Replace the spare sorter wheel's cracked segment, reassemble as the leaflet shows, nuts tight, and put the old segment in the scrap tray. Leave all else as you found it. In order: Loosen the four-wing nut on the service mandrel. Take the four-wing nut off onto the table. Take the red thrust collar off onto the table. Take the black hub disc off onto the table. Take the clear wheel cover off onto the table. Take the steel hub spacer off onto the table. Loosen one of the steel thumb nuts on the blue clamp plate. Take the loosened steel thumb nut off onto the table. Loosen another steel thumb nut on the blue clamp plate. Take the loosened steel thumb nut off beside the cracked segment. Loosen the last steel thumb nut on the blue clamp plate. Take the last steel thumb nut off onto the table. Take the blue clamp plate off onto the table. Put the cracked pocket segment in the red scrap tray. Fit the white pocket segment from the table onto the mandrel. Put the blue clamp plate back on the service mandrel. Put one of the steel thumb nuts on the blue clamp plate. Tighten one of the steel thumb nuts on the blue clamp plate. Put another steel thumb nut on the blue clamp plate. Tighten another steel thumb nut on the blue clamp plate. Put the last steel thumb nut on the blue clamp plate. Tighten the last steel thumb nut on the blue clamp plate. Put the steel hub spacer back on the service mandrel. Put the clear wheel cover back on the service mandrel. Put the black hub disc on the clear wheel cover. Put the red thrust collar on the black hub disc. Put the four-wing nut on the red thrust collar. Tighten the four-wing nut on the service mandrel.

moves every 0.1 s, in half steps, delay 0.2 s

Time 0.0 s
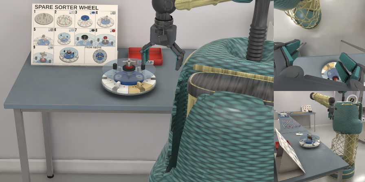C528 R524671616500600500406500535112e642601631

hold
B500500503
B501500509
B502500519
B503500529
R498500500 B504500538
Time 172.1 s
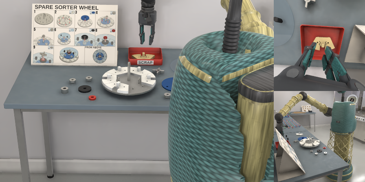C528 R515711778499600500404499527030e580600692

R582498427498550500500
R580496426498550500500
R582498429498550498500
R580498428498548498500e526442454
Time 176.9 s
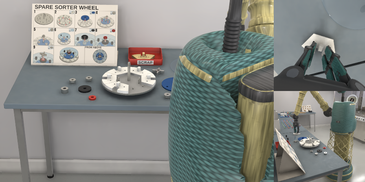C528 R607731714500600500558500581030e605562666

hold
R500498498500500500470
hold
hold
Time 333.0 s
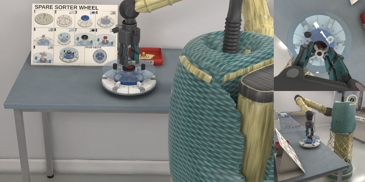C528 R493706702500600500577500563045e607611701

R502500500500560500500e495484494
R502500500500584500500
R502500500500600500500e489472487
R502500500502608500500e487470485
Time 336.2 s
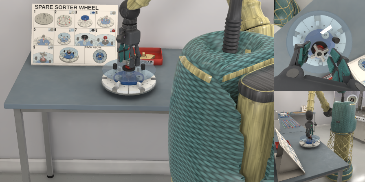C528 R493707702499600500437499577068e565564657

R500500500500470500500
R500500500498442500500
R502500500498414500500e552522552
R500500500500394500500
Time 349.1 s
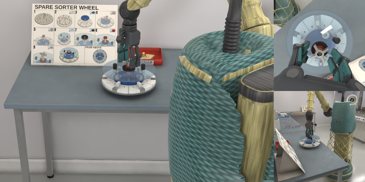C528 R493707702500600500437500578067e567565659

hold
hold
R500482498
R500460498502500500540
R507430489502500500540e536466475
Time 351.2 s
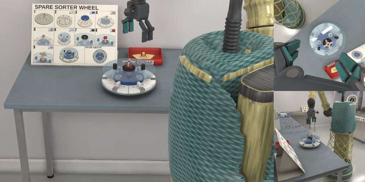C528 R501675693500600500437500578112e586549643

hold
hold
hold
hold
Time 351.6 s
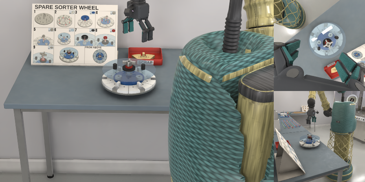C528 R501675693500600500437500578112e586549643

done
